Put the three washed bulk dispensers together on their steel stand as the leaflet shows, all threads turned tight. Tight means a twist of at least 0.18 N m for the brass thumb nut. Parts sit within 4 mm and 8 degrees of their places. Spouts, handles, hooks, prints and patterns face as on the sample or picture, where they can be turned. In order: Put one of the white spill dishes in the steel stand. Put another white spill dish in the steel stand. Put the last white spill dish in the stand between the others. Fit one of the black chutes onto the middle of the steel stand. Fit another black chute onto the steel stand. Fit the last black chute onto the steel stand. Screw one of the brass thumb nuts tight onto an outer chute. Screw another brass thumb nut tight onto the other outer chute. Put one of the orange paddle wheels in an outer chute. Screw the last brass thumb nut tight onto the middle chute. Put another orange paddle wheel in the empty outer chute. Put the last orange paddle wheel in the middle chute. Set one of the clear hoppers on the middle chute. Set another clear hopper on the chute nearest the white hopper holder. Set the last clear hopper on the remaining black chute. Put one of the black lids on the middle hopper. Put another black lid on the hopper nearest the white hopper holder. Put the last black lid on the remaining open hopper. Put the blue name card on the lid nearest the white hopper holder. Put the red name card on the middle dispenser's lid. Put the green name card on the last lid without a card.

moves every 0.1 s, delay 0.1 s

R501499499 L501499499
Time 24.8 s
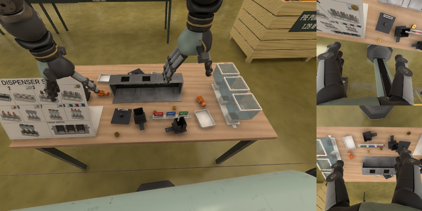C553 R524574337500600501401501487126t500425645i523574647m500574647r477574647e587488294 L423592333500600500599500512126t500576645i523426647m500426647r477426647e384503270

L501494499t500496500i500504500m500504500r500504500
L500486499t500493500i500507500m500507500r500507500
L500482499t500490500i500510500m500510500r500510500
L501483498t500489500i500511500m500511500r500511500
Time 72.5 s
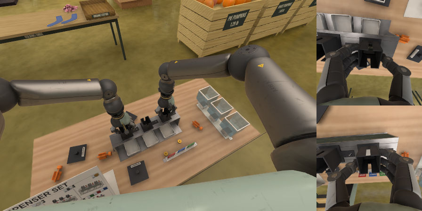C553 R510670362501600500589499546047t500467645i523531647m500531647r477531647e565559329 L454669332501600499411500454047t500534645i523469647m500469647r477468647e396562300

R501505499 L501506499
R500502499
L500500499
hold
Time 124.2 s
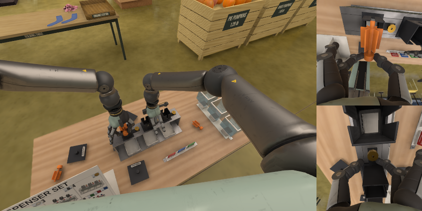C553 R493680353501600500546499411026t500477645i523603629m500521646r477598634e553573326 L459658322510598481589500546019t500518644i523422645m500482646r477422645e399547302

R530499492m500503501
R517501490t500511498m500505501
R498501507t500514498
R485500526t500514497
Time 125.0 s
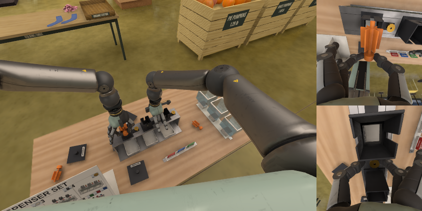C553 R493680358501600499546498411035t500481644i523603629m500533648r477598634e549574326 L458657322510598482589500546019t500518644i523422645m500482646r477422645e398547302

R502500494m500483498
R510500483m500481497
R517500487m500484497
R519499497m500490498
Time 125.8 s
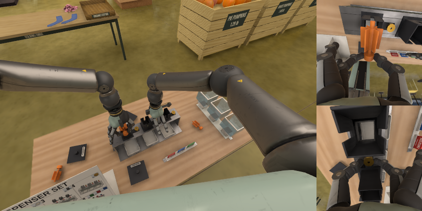C553 R496680355500600500546499411023t500477645i523603629m500518646r477598634e555574327 L458657322510598482589500546019t500518644i523422645m500482646r477422645e398547302

R501499500m500499499
R496499493m500499499
R494499487m500500499
R510499488m500501500
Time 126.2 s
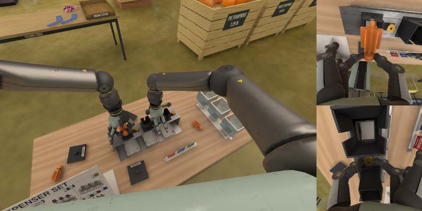C553 R495680354501600500546499411024t500477645i523603629m500518646r477598634e555574326 L458657322510598481589500546019t500518644i523422645m500482646r477422645e398547302

R527499492m500504501e526495501
R529499492
R518501490t500511498m500503501
R500500507t500515497
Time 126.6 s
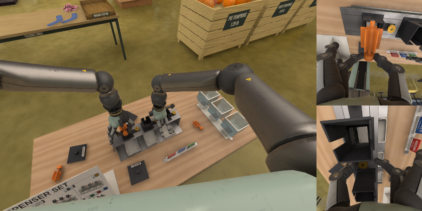C553 R502679351500600501546500411037t500465647i523603629m500520646r477598634e563572326 L459658322510598481589500546019t500518644i523422645m500482646r477422645e399547301

R486500526t500515496
R471500523t500511497
R465500508t500501500
R473499503t500497501
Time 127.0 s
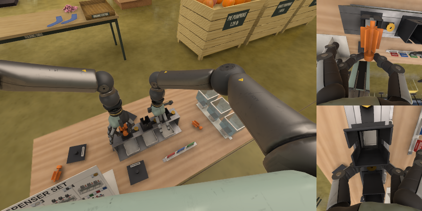C553 R497680359501600499546499411026t500480644i523603629m500523647r477598634e552573327 L458657322509598482589500546019t500518644i523422645m500482646r477422645e397547302

R484499503501499502500m500488498
R494499491501492502500m500480497
R501499480501485502500m500476496
R507500484500482501500m500477495
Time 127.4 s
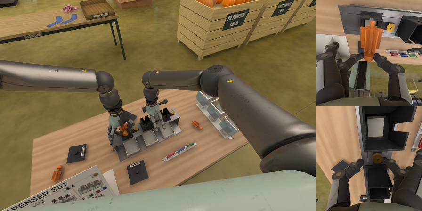C553 R491679358501600499551499414039t500478645i523603629m500534648r477598634e547573326 L458657322510598482589500545019t500518644i523422645m500482646r477422645e397547302

R511499495500481501500m500485496
R511498501500481501500
R512498504501482500500m500493498
R510498505501489500500m500494498
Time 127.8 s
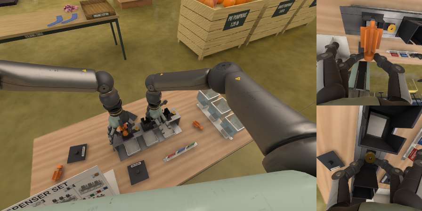C553 R494680354500600499574499432023t500477645i523603629m500517645r477598634e553571327 L459657322510598482589500546019t500518644i523422645m500482646r477422645e398547302

Rm500496499
Rm500497499
Rm500498499
Rm500499499
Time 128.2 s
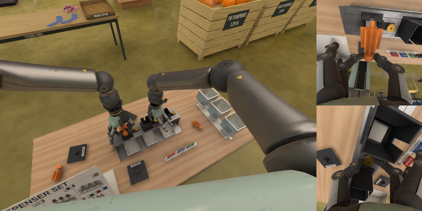C553 R496680355500600499580500440023t500477645i523603629m500517645r477598634e554570328 L458657322510598482589500546019t500518644i523422645m500482646r477422645e398547302

Rm500499500
hold
R501500499t500503500m500501501
R500502498t500504500m500502501
Rt500504500
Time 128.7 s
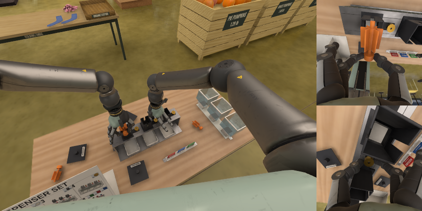C553 R496680355500600500580500440024t500477645i523603629m500518646r477598634e554570328 L458657322510598482589500546019t500518644i523422645m500482646r477422645e398547302

Rt500499500m500501500
R501499498t500512496i500497503m500480493r500503497
Rt500523490i500495505m500464481r500501500
R501498498500505500500t500531483i500494505m500456471r500497502
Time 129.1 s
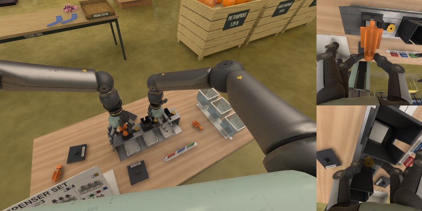C553 R496680355500600500580500440019t500480644i523602630m500517646r477597634e554570327 L458657322510598481589500546019t500518644i523422645m500482646r477422645e398547302

R500499498500513500500i500494505m500458472r500495503
R500499499500518499500t500531483i500494505m500458472r500494505
R501499498500519499500i500494505r500493504
R501499498500519500500i500493505r500493504
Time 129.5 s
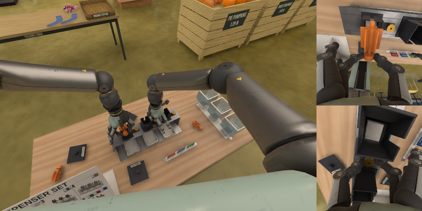C553 R496680355501600499566499425017t500481644i523595635m500516645r477592637e554571327 L458657322510598481589500546019t500518644i523422645m500482646r477422645e398547302

R501498498500520500500m500457472r500493504
R501499498500515500500r500493504
Ri500497502r500493504
Ri500496502r500493503
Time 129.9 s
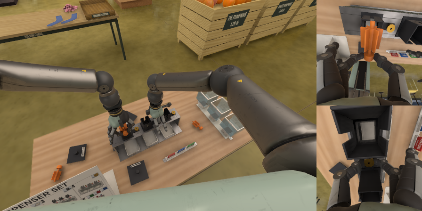C553 R496680354500600499546499411017t500481644i523589640m500516645r477584642e555574326 L458657322510598481589500546019t500518644i523422645m500482646r477422645e398547302

hold
hold
R501499498500505500500i500496502r500499501
R501499498500513500500
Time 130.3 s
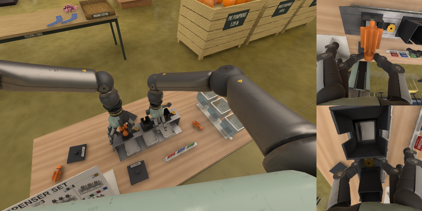C553 R496680355500600499545499411017t500481644i523585642m500516646r477578645e555574326 L458657322510598481589500546019t500518644i523422645m500482646r477422645e398547302

R501498498500518500500i500496502
R501498499500519500500
R501499499500520500500i500497501
R501499498501520499500
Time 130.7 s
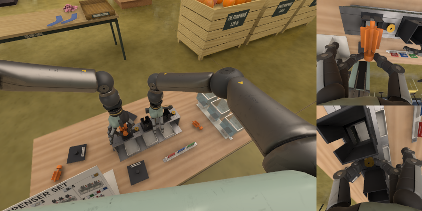C553 R496680354500600499520499402017t500481644i523581644m500516646r477578645e556576326 L458657322510598481589500546019t500518644i523422645m500482646r477422645e398547302

R501499498501514499500t500530484i500497501
R501499499500506500500
hold
hold
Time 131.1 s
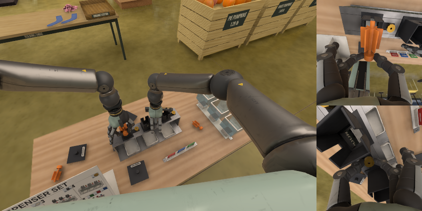C553 R496680355500600499503499400017t500481644i523578645m500516646r477578645e556577325 L458657322510598482589500546019t500518644i523422645m500482646r477422645e398547302

Rt500522490m500467482
Rt500507498m500489497
Rt500499500m500500501
R501499498500498500500m500501500
R501499499500488500500
R501499499500476500500t500500499m500500499
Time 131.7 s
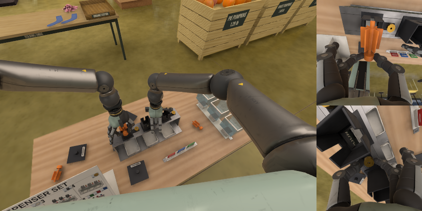C553 R496680355500600499507499400022t500479644i523578645m500518647r477578645e556577326 L458657322510598482589500546019t500518644i523422645m500482646r477422645e398547302

R500499499500472501500t500499499m500501499
R500499498500473501500e495491502
R500499498500483501500
R500499499501494500500
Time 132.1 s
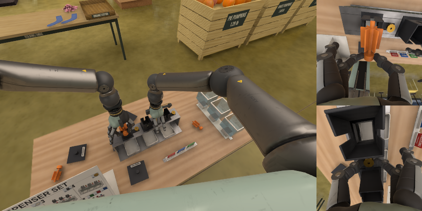C553 R496680355500600499544499410024t500477644i523578645m500519646r477578645e555574326 L458658322510598481589500546019t500518644i523422645m500482646r477422645e398547302

hold
hold
R495498491t500501500m500499500
R493498485 Lt500482493m500528487
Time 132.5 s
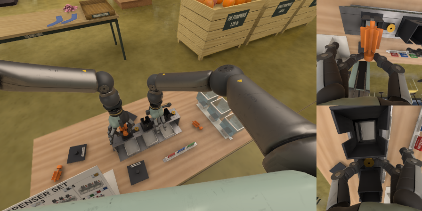C553 R496680354500600500546500411025t500477644i523578645m500520646r477578645e555573327 L458658322510598481589500546019t500518644i523422645m500482646r477422645e398547302

R509498487
R528499493
R530500492t500506499
R524501493t500513497
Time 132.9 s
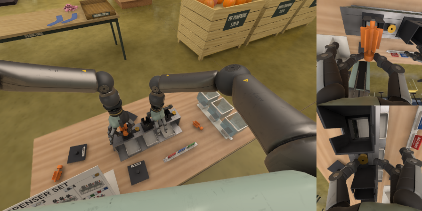C553 R499679351499600500547501412036t500465646i523578645m500519646r477578645e561573326 L459658322510598481589500546019t500518645i523422645m500482646r477422645e399547302

R512502510t500520496
R502502528499502498500t500525495
R485501524t500524494
R468499509t500507499i500508496m500502501r500508496
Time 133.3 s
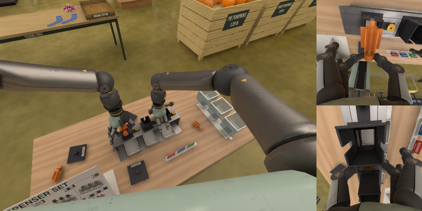C553 R498680358500600500547500412022t500479643i523578645m500519646r477578645e558573327 L459657322510598482589500545019t500518645i523422645m500482646r477422645e398547302

R472499503t500498501i500512494r500513493
Rt500493502i500512494
R487500482t500494502m500486498
R496500466i500503498m500482497
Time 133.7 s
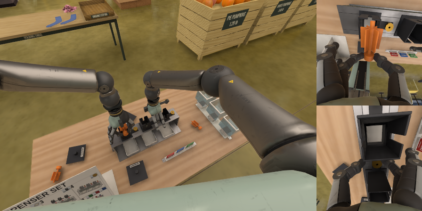C553 R493680359502600499547498412035t500481643i523589639m500534648r477589640e546573326 L458658322509598481589500545019t500518645i523422645m500482646r477422645e397547302

R513499471m500483496
R534498489t500498501i500505496m500496499r500505496
R531499493i500506495m500502501r500506495
R526501496t500508498m500505501
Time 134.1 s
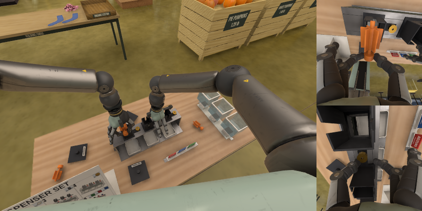C553 R498679350498600500548501412032t500467647i523592637m500517645r477592637e562574327 L459658322510598482589499546019t500518645i523422645m500482646r477422645e400547302

R517502515t500514497m500504501
R507503533t500519496r500502499
R491502529t500519495i500501500
R469499510t500508498i500502499r500502499
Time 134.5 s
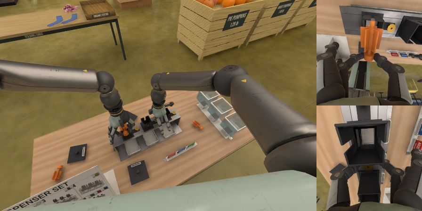C553 R499680358500600499547500412028t500476645i523596634m500521646r477597634e558574327 L459658322510598482589500545019t500518645i523422645m500482646r477422645e398547302

R473498503t500500501i500503498r500503498
Rt500496502m500492499
R488499482m500486498
R497499467m500482497e521500502
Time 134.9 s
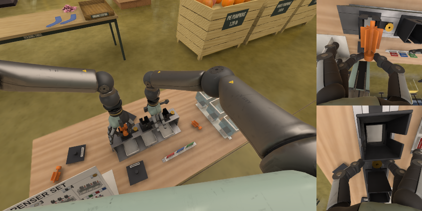C553 R493680359502600500547499412038t500479644i523599632m500534648r477600631e546574326 L458658322509598481589500546019t500518645i523422645m500482646r477422645e397547302

R517498474t500498500i500501499m500483496
R534498489i500502498m500497499r500501499
R531500493m500503501
R526501495500500498500t500508498
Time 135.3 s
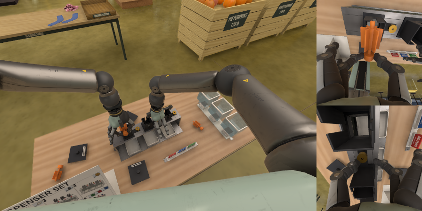C553 R498680350498600500548501412033t500467647i523600631m500517645r477600631e561573327 L459658322510598482589499546019t500518645i523422645m500482646r477422645e400547302

R519502510500494497500t500514497r500502498
R512502524500488497500t500520497
R506501521500485498500t500521496r500503497
R498500508500483500500t500518496r500502498
